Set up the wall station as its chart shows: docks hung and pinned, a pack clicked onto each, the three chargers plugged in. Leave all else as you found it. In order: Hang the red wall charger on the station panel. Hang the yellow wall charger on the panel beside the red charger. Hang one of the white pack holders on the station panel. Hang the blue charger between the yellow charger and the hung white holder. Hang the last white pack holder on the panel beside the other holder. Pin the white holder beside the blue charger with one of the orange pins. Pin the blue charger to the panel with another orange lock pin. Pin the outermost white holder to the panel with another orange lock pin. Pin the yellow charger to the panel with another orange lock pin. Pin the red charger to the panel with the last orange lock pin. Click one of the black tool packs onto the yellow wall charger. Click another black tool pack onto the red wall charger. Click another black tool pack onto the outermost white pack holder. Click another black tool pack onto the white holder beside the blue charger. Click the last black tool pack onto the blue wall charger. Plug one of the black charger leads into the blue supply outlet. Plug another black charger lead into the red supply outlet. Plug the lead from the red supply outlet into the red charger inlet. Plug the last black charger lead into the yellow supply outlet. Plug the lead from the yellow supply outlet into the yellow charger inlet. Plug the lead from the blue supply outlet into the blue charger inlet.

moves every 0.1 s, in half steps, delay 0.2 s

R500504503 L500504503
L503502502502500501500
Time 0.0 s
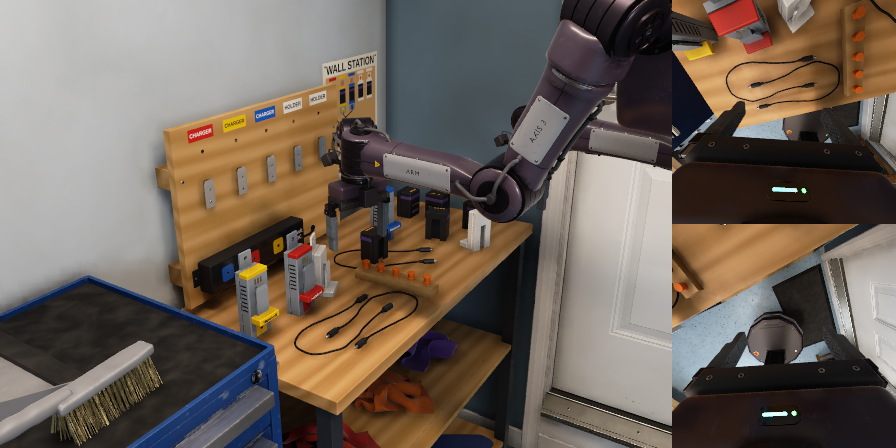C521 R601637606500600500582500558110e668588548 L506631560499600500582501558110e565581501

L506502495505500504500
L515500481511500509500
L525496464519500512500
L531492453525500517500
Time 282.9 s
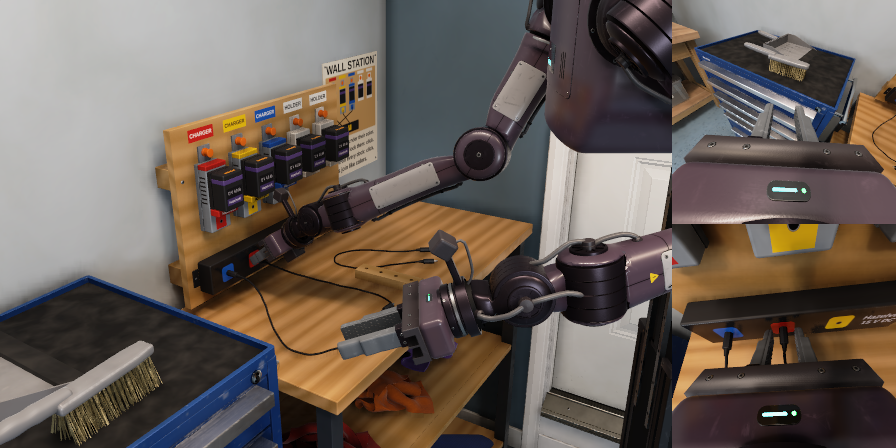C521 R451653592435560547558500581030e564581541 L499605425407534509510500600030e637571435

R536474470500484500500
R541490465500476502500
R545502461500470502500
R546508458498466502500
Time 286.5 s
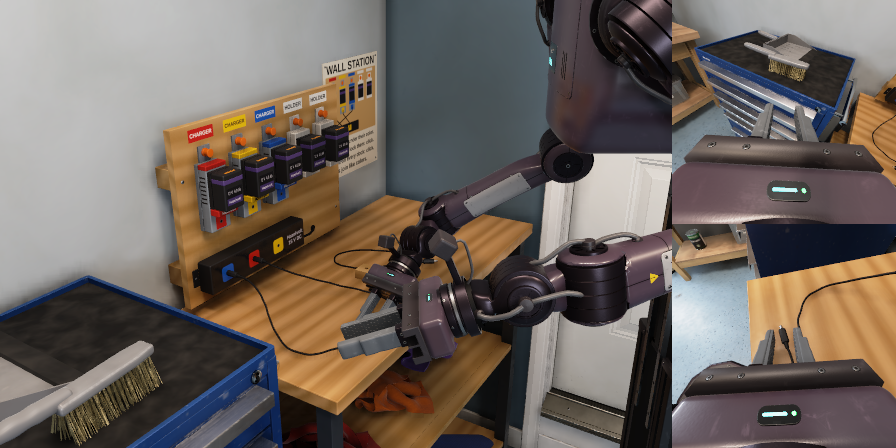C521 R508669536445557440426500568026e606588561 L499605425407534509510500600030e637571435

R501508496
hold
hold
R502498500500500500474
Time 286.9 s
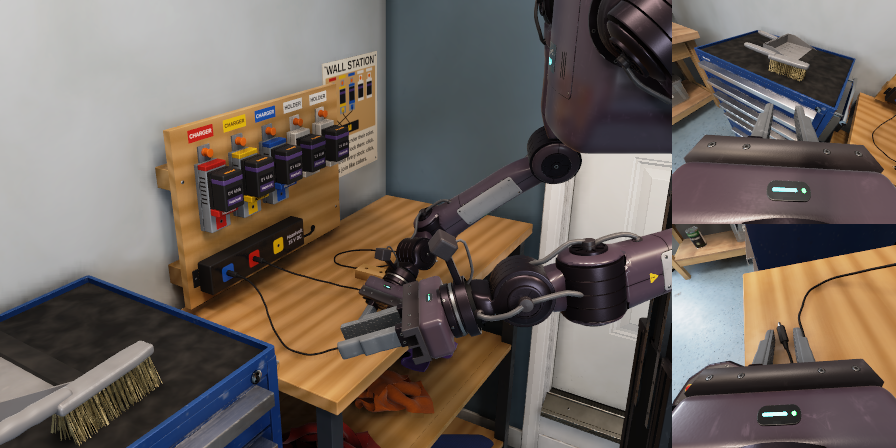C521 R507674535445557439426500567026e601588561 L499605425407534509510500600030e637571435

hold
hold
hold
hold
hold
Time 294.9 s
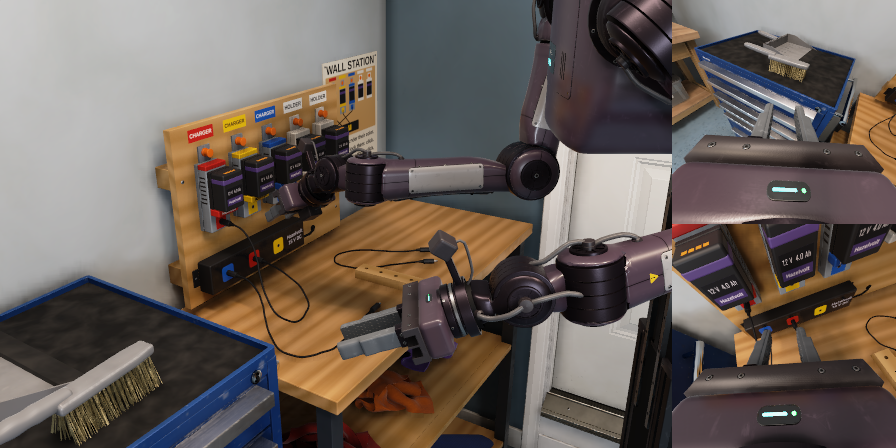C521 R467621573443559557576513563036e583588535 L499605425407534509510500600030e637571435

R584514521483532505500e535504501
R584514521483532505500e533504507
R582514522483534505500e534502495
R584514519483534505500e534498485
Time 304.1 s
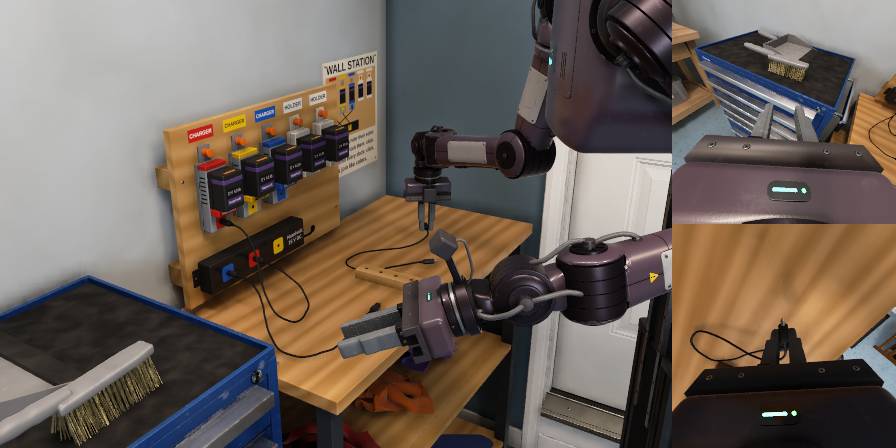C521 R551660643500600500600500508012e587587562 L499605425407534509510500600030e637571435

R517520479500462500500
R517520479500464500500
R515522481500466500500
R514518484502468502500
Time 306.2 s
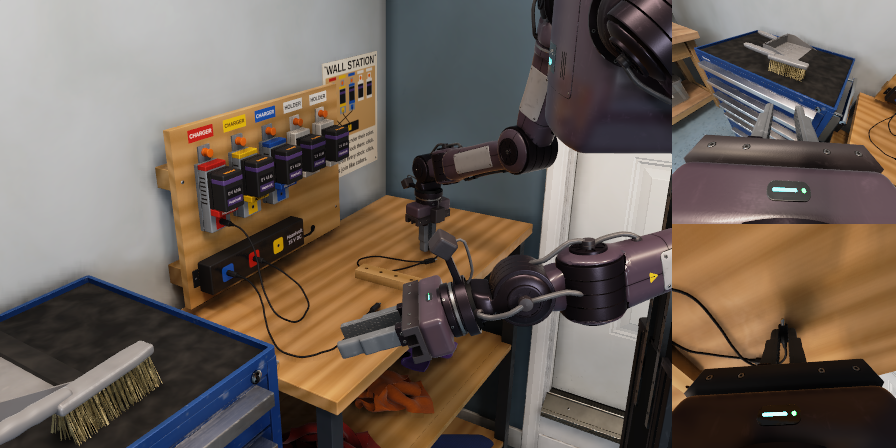C521 R551674644500600501580500560012e590586567 L499605425407534509510500600030e637571435

R502504498
R502500498
hold
hold
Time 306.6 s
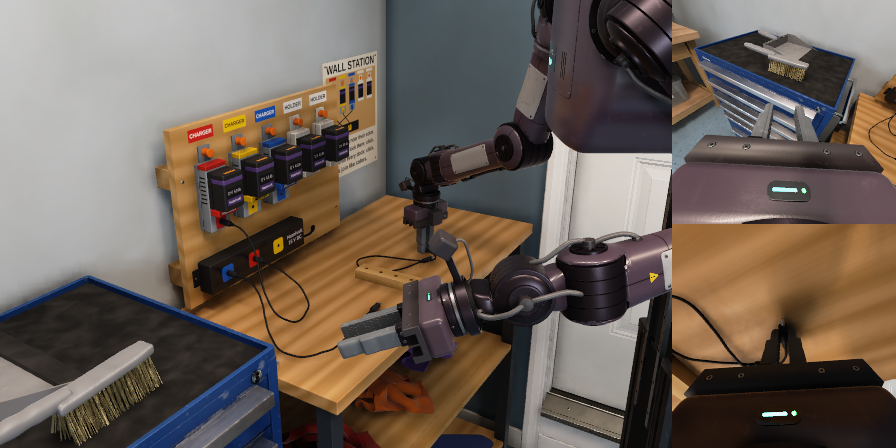C521 R550676645499600501580500560012e588585570 L499605425407534509510500600030e637571435

R502498498500500500510
R502498498500500500507
hold
hold
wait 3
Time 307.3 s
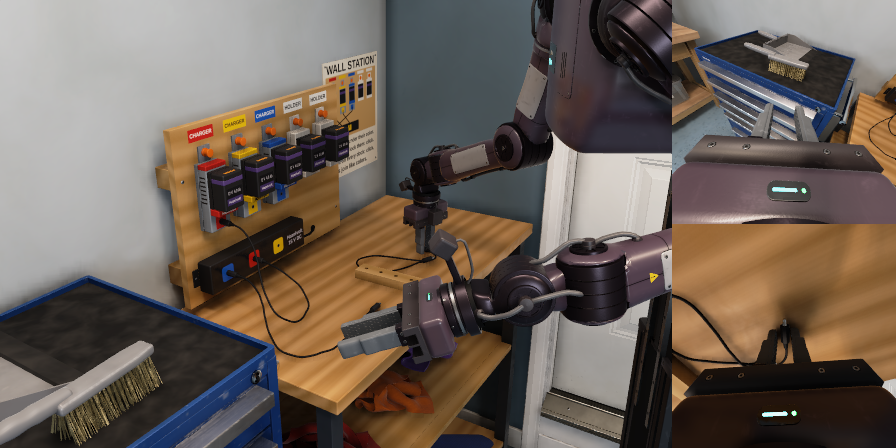C521 R550676645499600501580500560019e588585570 L499605425407534509510500600030e637571435

hold
R502490498
R502478498
R502460498
R502446498
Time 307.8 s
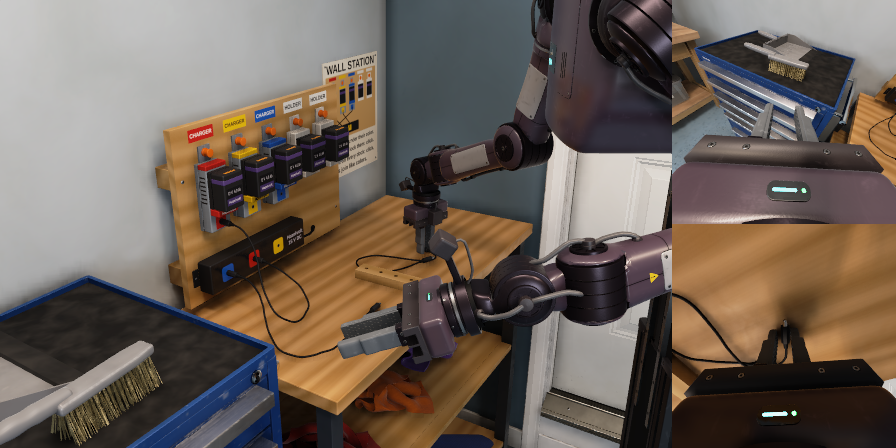C521 R550675645499600501580500560019e588585569 L499605425407534509510500600030e637571435

R502442498503500504500
R502450498505500505500
R502470498e517502495
Re522498513
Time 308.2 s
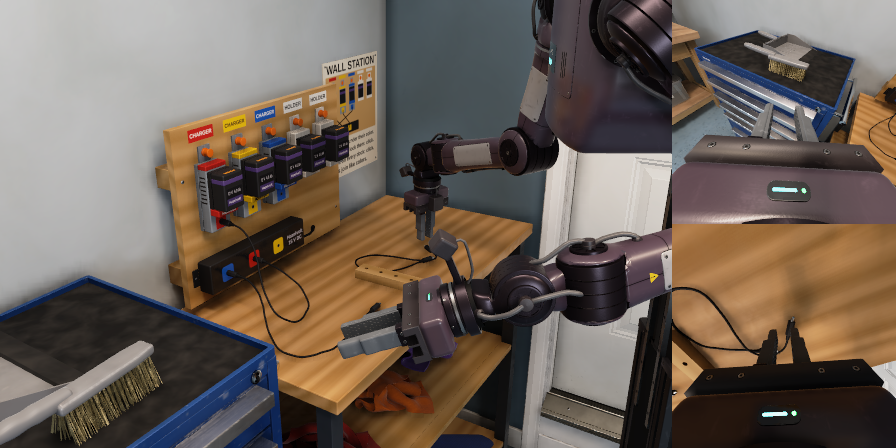C521 R550665645498600502580500560019e590587565 L499605425407534509510500600030e637571435

Re519496517
R502500500500500500500e517496518
Re515494520
Re516492522
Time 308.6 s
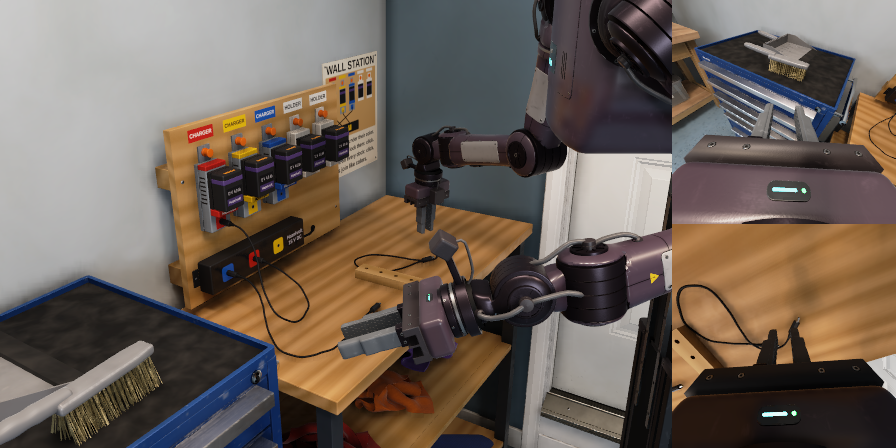C521 R550661644497600504580500560019e594587566 L499605425407534509510500600030e637571435

R503496495505500505516
R503492495516500514500e537506480
R503490495523500519500
R505492495528500522500
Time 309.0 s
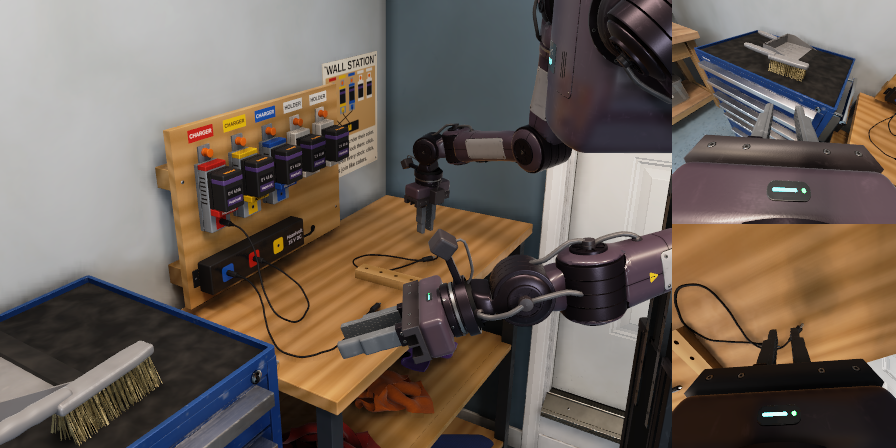C521 R550661645496600506580500560019e598586568 L499605425407534509510500600030e637571435

R503496493530500524500e573500460
R503498493530500522500
R503496495530498522500
R503496495530498524500
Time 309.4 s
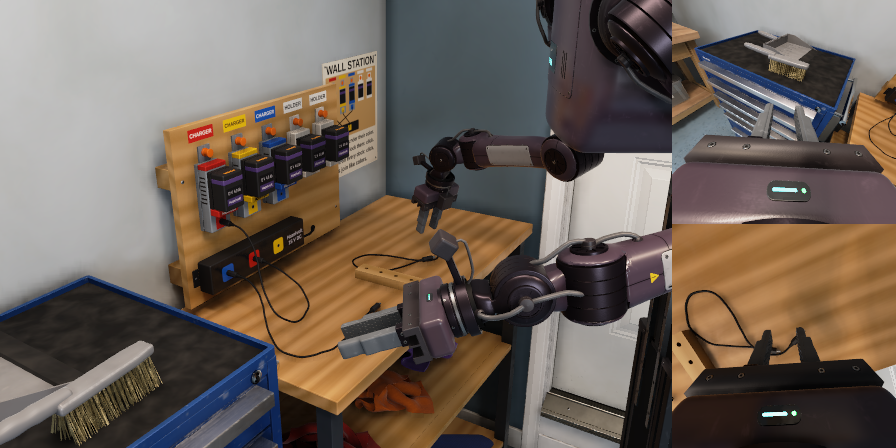C521 R551660644481595525580500560035e612587560 L499605425407534509510500600030e637571435

R505496495530500524500
R505494493530500524500
R505492493530500522500
R505494495527500520500
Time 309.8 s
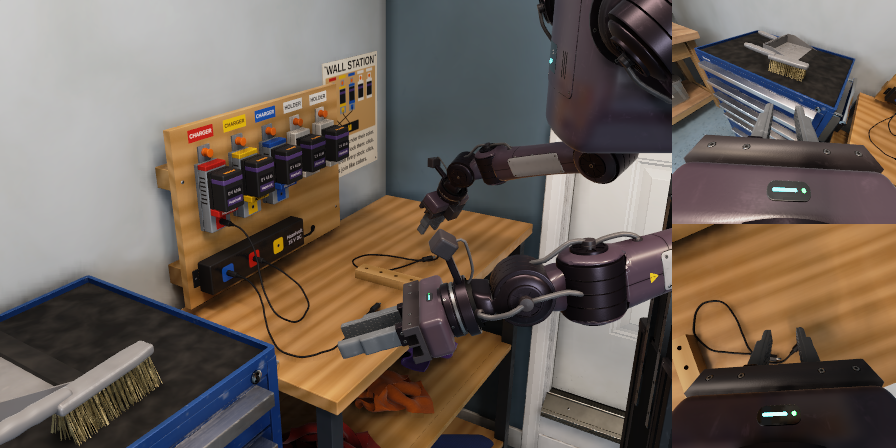C521 R552660643466582545580500561035e623585551 L499605425407534509510500600030e637571435

R503496495523500517500
R503496495518500513500
R503496495514500510500
R504498497507500507500
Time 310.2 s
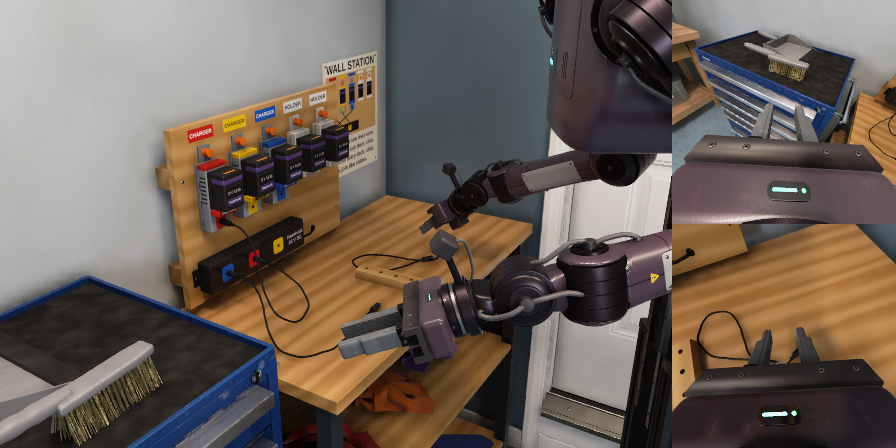C521 R552658642454566560579500561035e627584544 L499605425407534509510500600030e637571435

R502498498505500503500
hold
hold
hold
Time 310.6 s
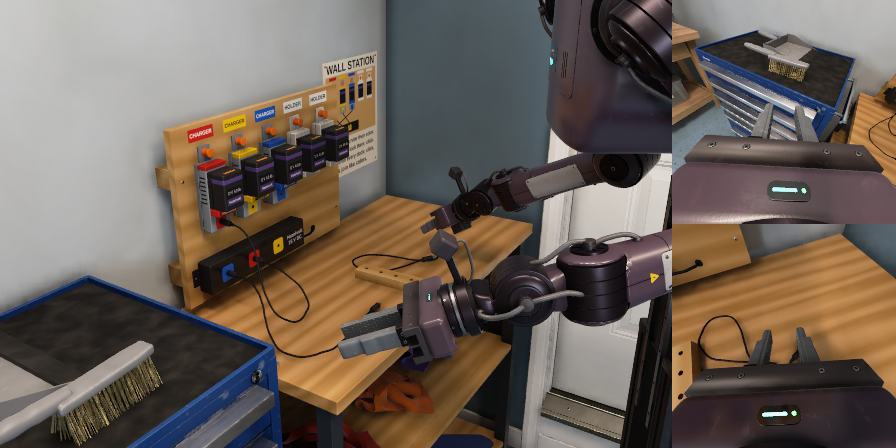C521 R553658642451559564579500561035e627584542 L499605425407534509510500600030e637571435

hold
hold
R500500500
hold
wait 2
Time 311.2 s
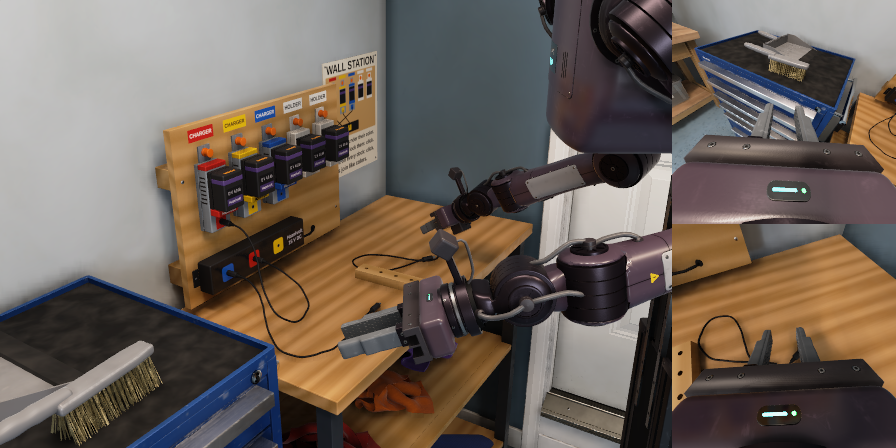C521 R552658642451559565579500561035e627584542 L499605425407534509510500600030e637571435

R504498497500504502500
R506498497500510502500
R508498497500520500500
R509498495500528500500
R509498493500532500500
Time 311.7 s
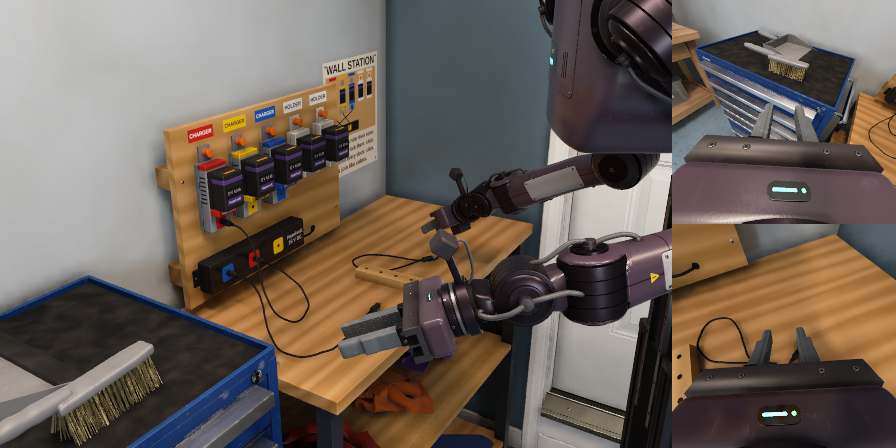C521 R553658642454558567583500556035e626584540 L499605425407534509510500600030e637571435

R511500492500534500500
R513500492500536500500e462508478
R515500492500536500500e470506490
R513500492500532500500e478506499
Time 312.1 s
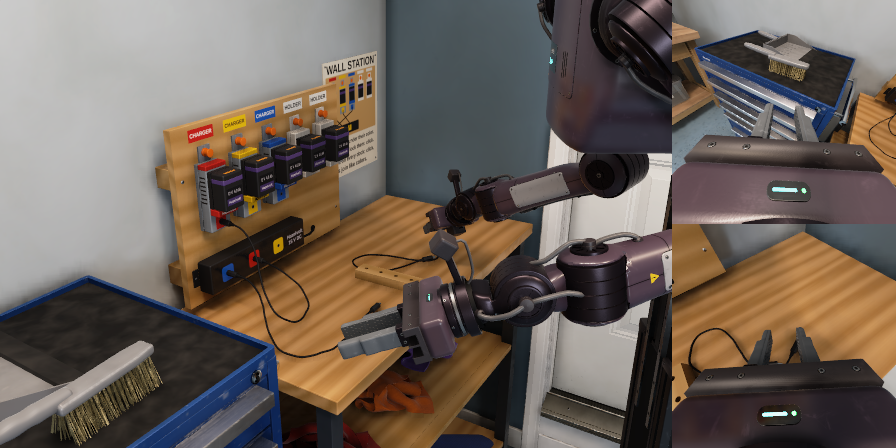C521 R555658640472559576594500534035e619586533 L499605425407534509510500600030e637571435

R513500492500528500500e481504507
R509498495500522500500e483504509
R508498497500518500500e485504506
R506498497500512500500e491504507
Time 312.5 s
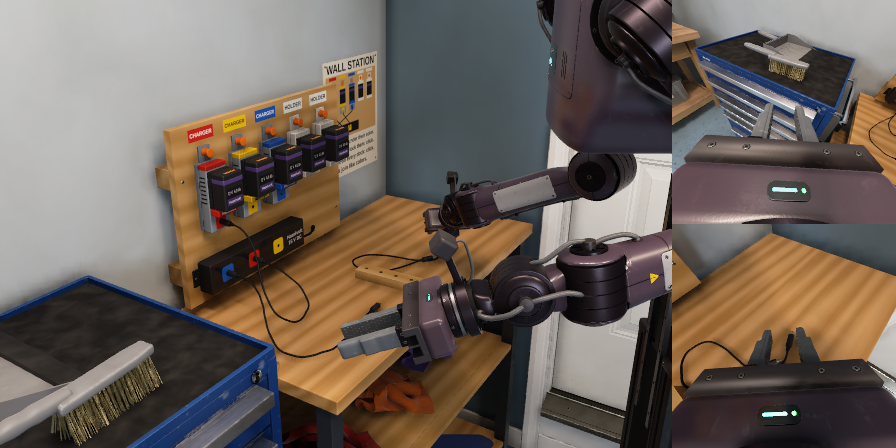C521 R558658639490559580599501512035e613587532 L499605425407534509510500600030e637571435

R504498497500506500500
R504500499500504500500
Re501500506
hold
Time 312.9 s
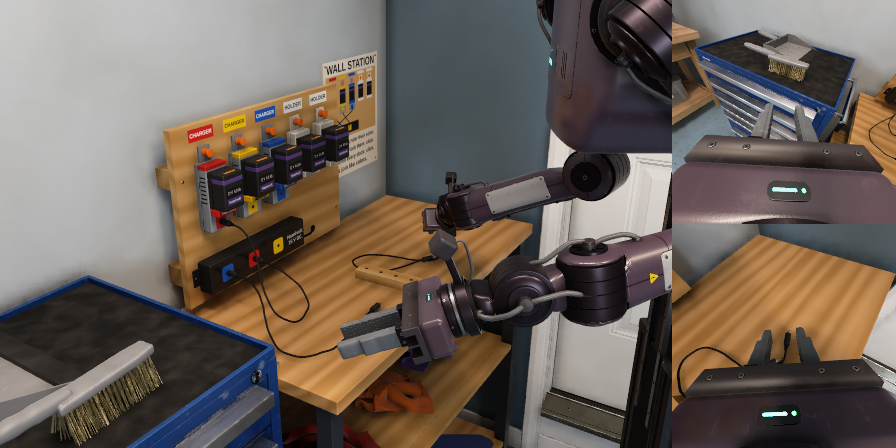C521 R559658638496559581600501504035e611588534 L499605425407534509510500600030e637571435

hold
R502508502
R503520506
R502536514
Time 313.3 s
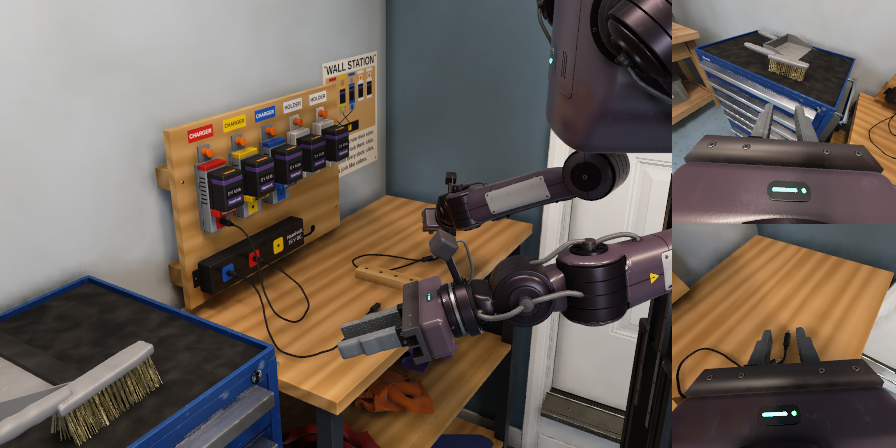C521 R559659638497559581600501503035e612588534 L499605425407534509510500600030e637571435

R501548518
R501550518
R500542516
R502530510
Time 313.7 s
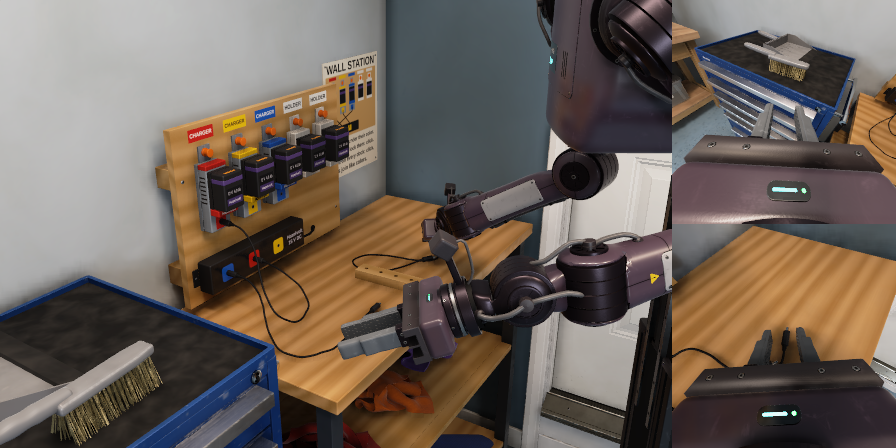C521 R559668641497559581600500503035e608589538 L499605425407534509510500600030e637571435

R503518506
hold
R502500500
R502500498500500498466
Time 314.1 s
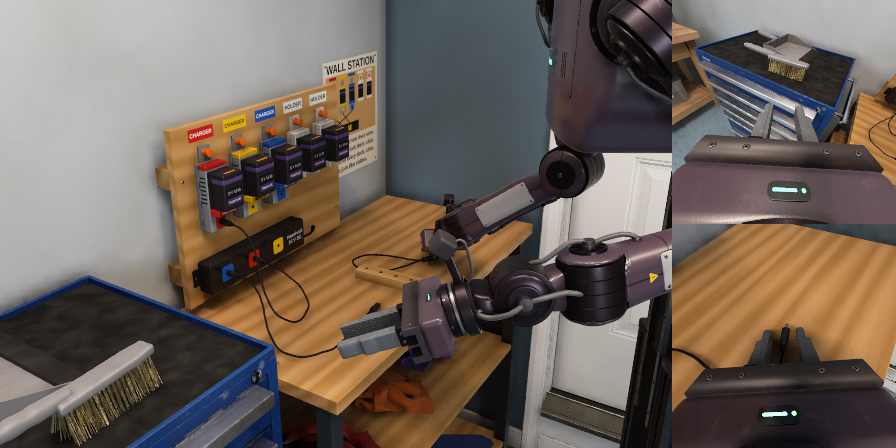C521 R559674644497559581600501503035e604590543 L499605425407534509510500600030e637571435

hold
R500498500
hold
R502498500
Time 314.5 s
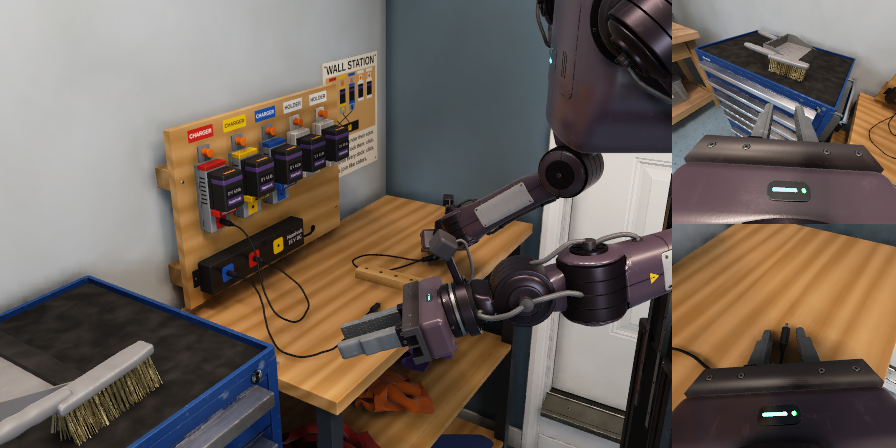C521 R559674644497559581600500503033e604590543 L499605425407534509510500600030e637571435

hold
hold
hold
R502482500
R502462498
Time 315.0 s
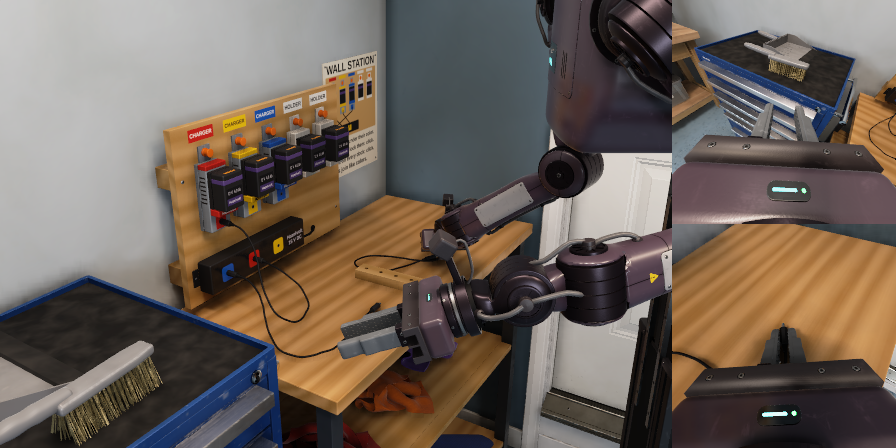C521 R559674644497559581600500503011e604590543 L499605425407534509510500600030e637571435

R499438492
R496420484
R486412478500498500500
R474418474500494500500
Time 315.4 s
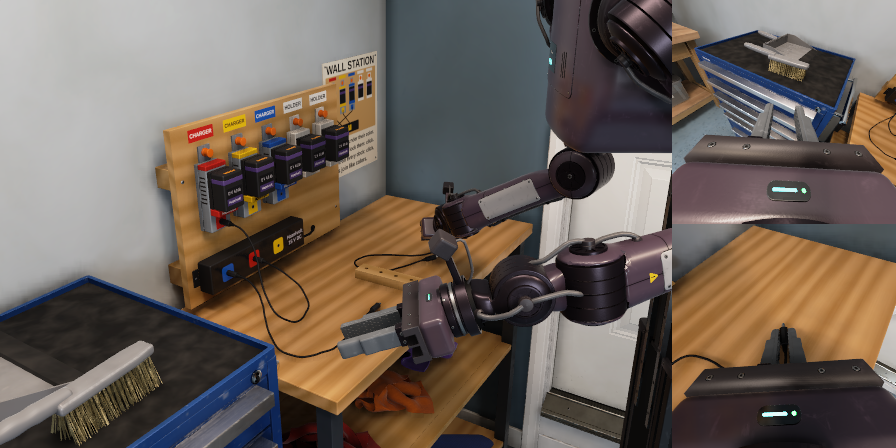C521 R558664643497559581600500504012e607589540 L499605425407534509510500600030e637571435

R453440471502486500500
R432466466502480500500
R413488463500474502500
R399502463500470502500
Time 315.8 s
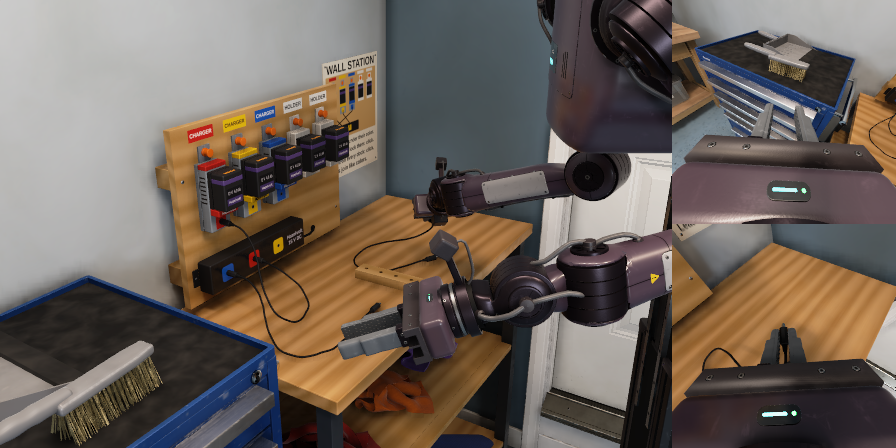C521 R550649636491559580599499511012e612588534 L499605425407534509510500600030e637571435

R395510462500468500500
R392512458500466500500
R394512458500466500500
R394510458500466500500e476506526
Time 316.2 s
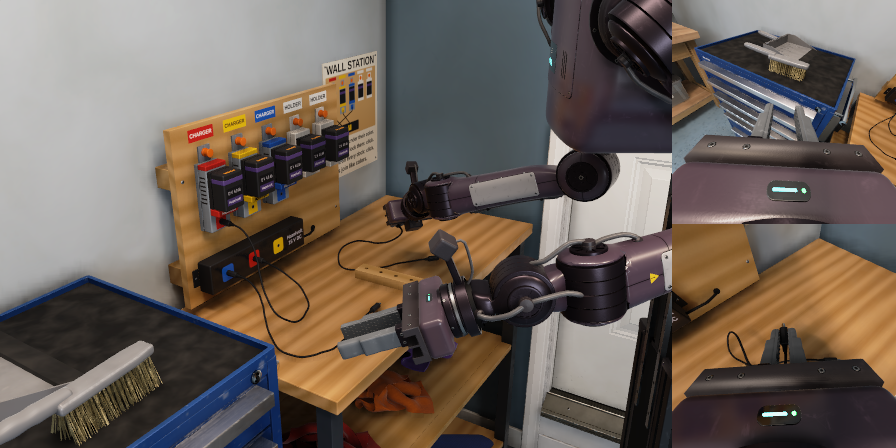C521 R528649628473559576594500533012e608588534 L499605425407534509510500600030e637571435

R396510457498466500500
R396510457498466500500
R396510455500466502500
R396510455500466502500
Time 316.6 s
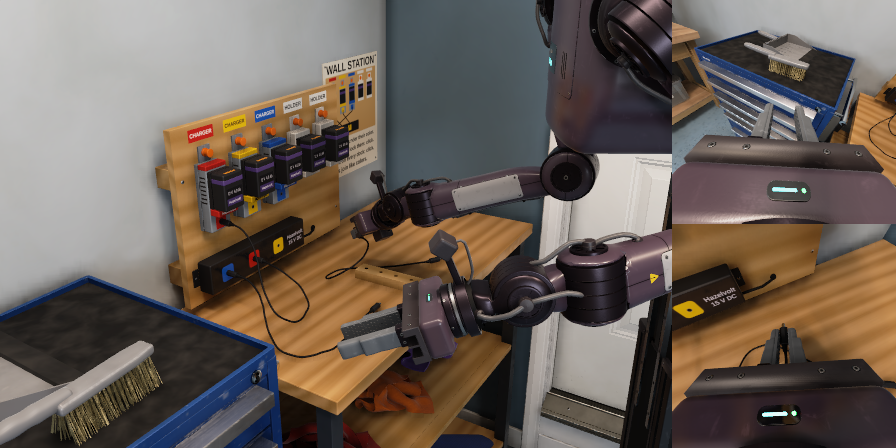C521 R504652619455559567583499556012e602590540 L499605425407534509510500600030e637571435

R404508458498470500500
R416506464500472500500
R433506470500476500500
R448504476500482500500
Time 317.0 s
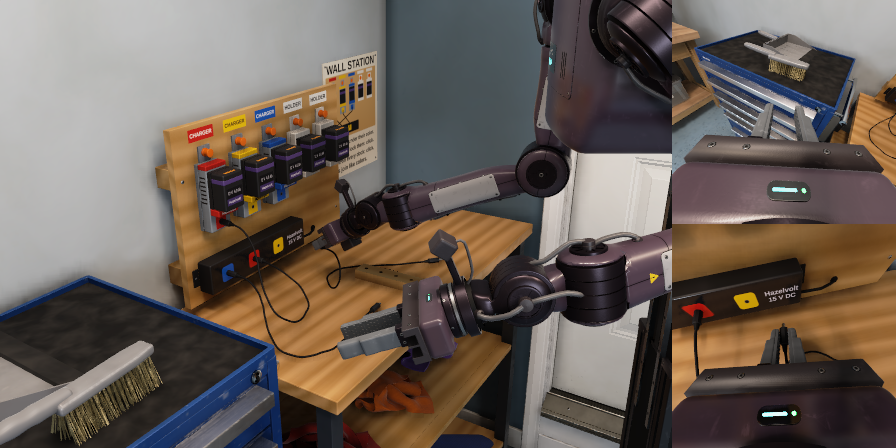C521 R481655610440559554567500574012e592590545 L499605425407534509510500600030e637571435

R465502481498488500500
R480500491498494500500
R493498497500496500500
R500498498
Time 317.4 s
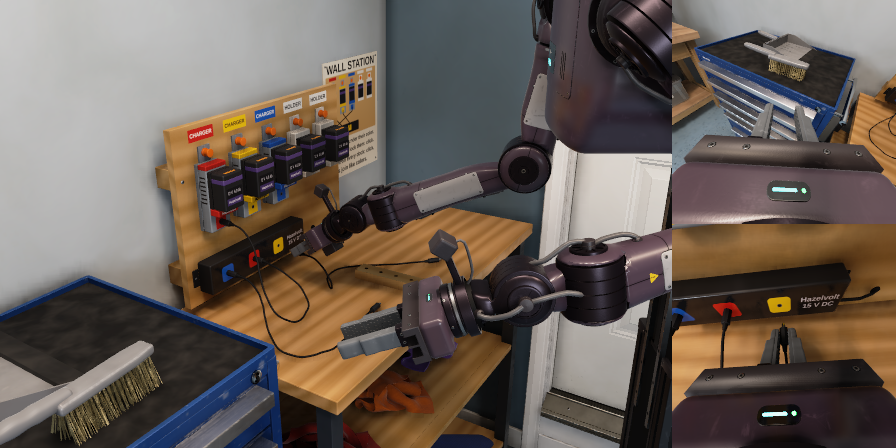C521 R471656605434559546558500582012e585589549 L499605425407534509510500600030e637571435

hold
hold
R496496503
R489492508500502500500
R484490515
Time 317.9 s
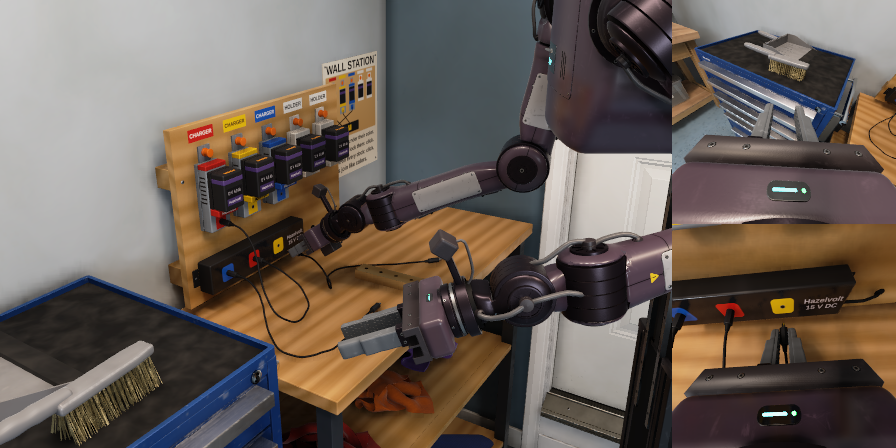C521 R470656605433559546556500583012e584588549 L499605425407534509510500600030e637571435

R480490515
R482494515
R486494512
R486494512
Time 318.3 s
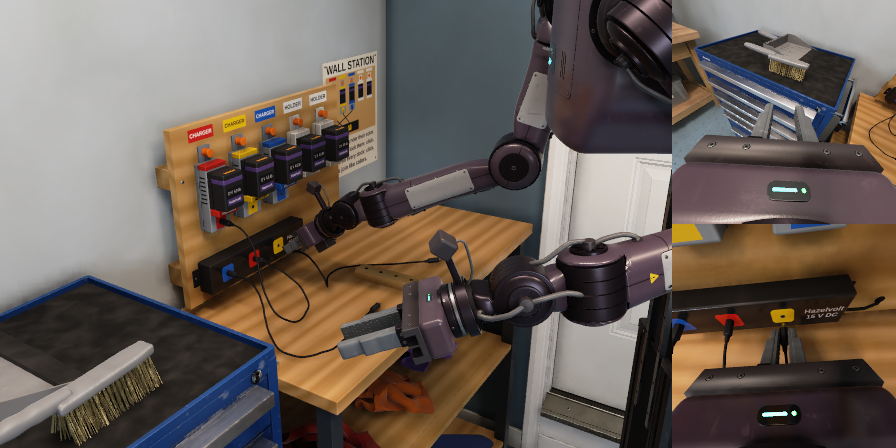C521 R466655607434559546557500582012e580587551 L499605425407534509510500600030e637571435

R486494512
R482494515
R478494518
R478494516
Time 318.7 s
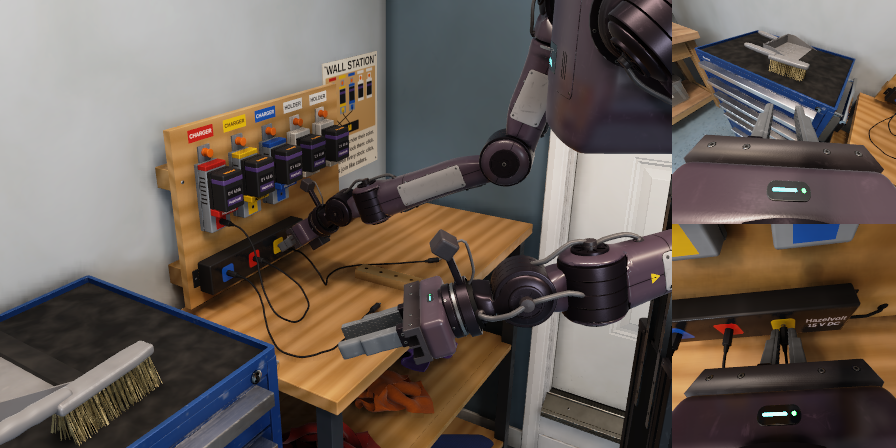C521 R464654609434560546557500582012e576586553 L499605425407534509510500600030e637571435

R486492512
hold
hold
R491494507
R497496505501500504500
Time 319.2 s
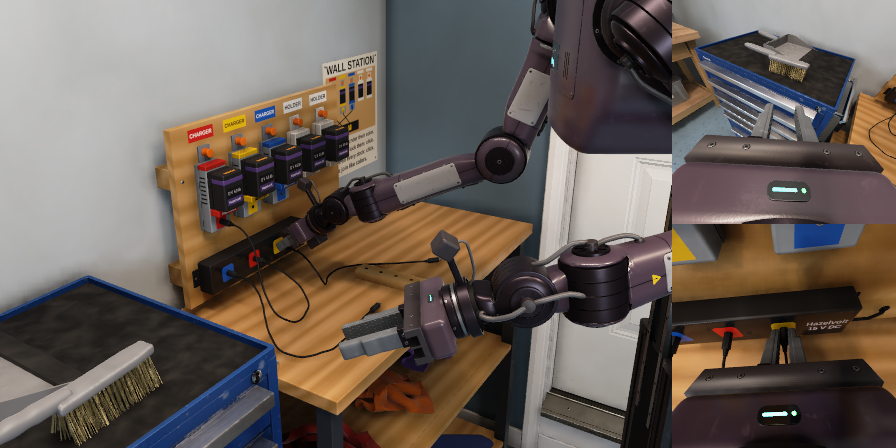C521 R462654610435561546557500582012e574585554 L499605425407534509510499600030e637571435

R502496500500500502500
R505498495500500500500
R507498495
hold
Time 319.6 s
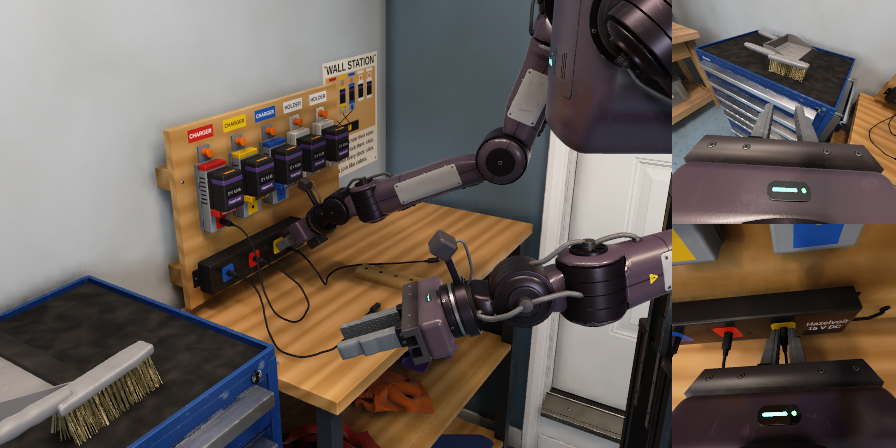C521 R462654610435560545557500582012e575586553 L498605425407534509510500600030e637571435

hold
hold
R505498495500500498519
hold
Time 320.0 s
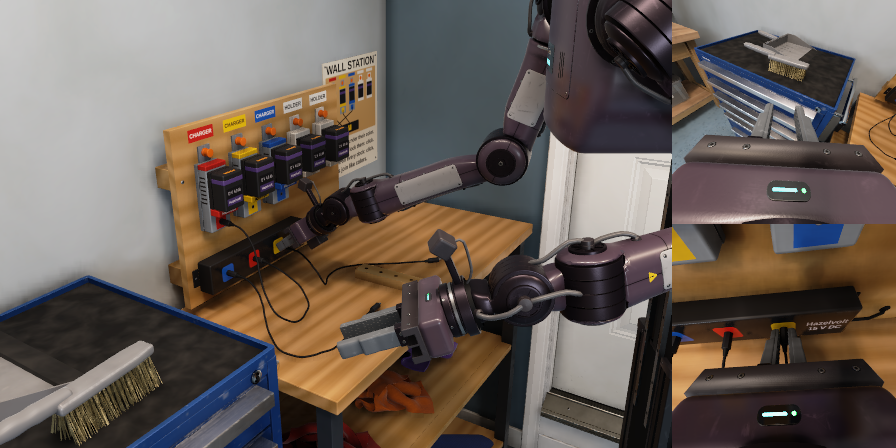C521 R462654610434560545557500582012e576586553 L499605425407534509510500600030e637571435

hold
hold
hold
hold
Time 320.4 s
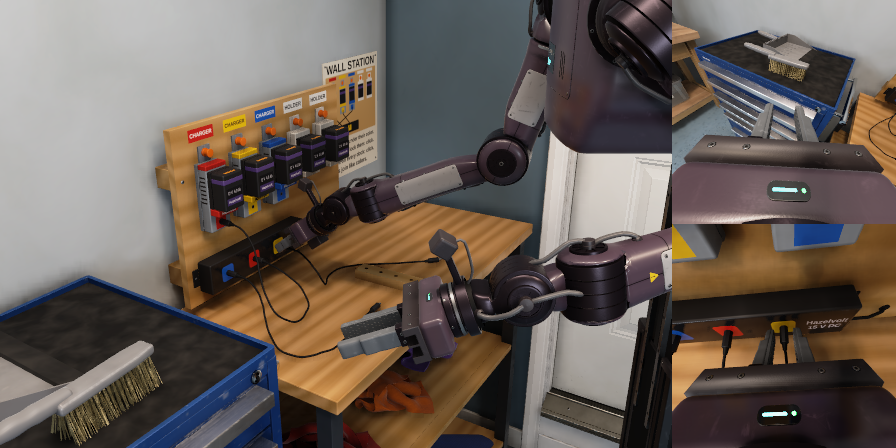C521 R463654610435561545557500582031e576586553 L499605425407534509510500600030e637571435

hold
hold
hold
hold
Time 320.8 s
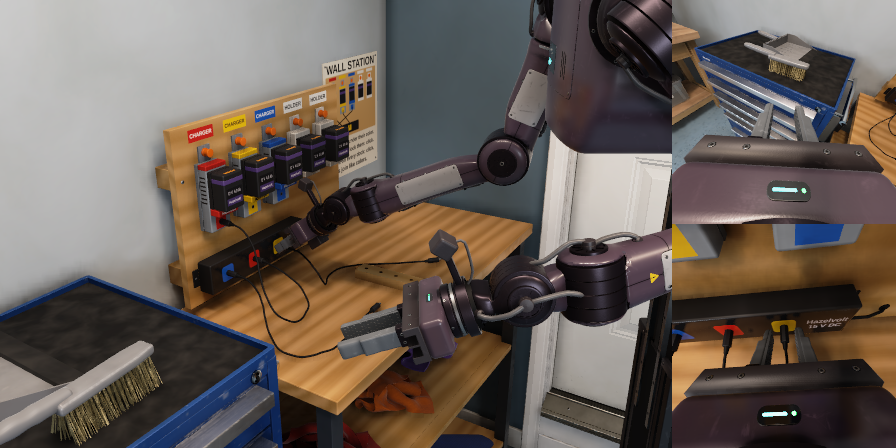C521 R463654610435561545557500582031e576586553 L499605425407534509510500600030e637571435

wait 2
R508488497
R513478492
R524466486498504500500
R536460484496508503505
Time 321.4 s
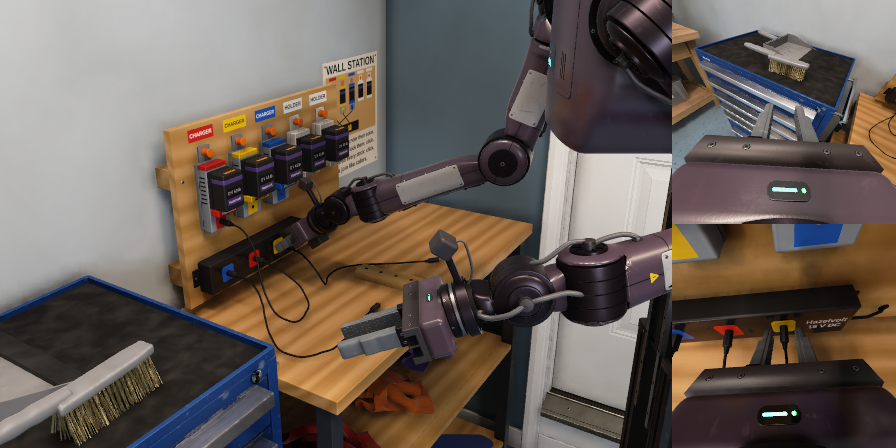C521 R463653609435561545557500582031e577586553 L499605425407534509510500600030e637571435

R551468488492514503500
R563482490488522502500
R571492491486528502500
R575498490484532504500
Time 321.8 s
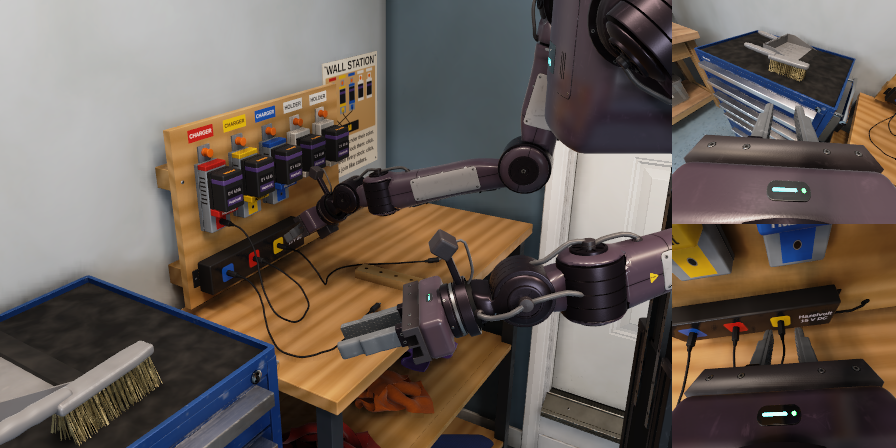C521 R471646607437562547562503579031e586589547 L499605425407534509510500600030e637571435

R578500492484532504500
R580500492484532502500
R580500492484532502500e539498478
R578500492484532504500e543498487
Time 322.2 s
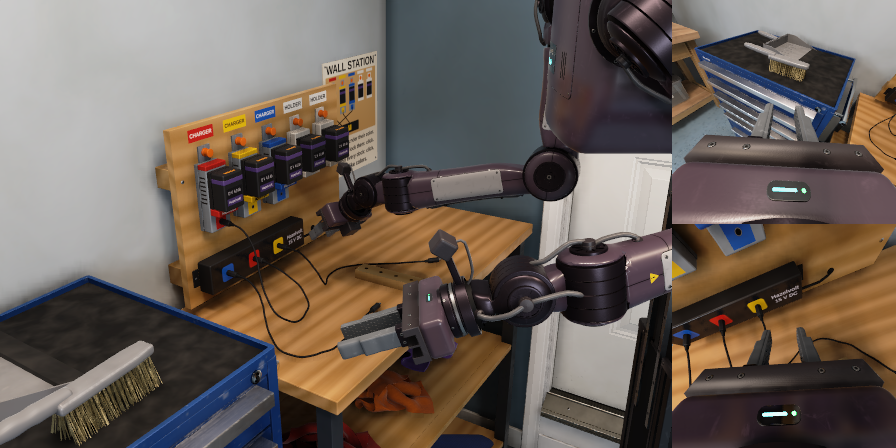C521 R487645605447566553578513562036e595589537 L499605425407534509510500600030e637571435

R580500492484534504500e543496493
R579500490482534503500e547496503
R578500492482532503500e545496503
R578500492484532504500e544494497
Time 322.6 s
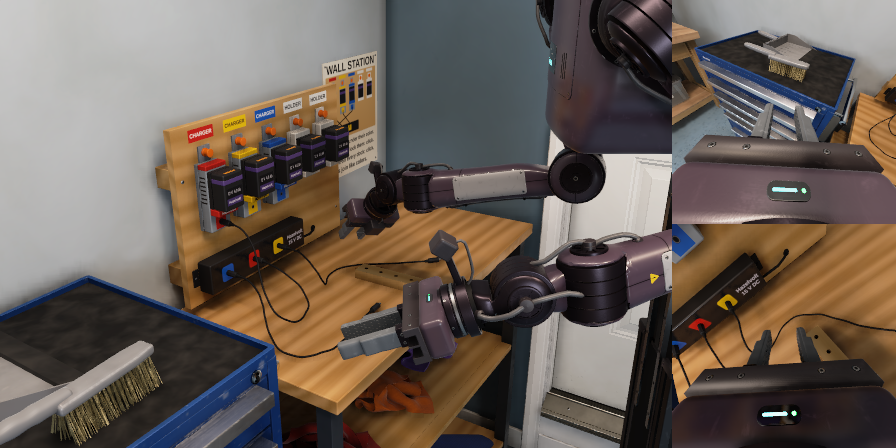C521 R505646603459572556590522538036e605589533 L499605425407534509510500600030e637571435

R577500490484532504500e542490496
R577500490484532502500e540490500
R575502490482532503500e538490500
R570502493482532503500e537490502
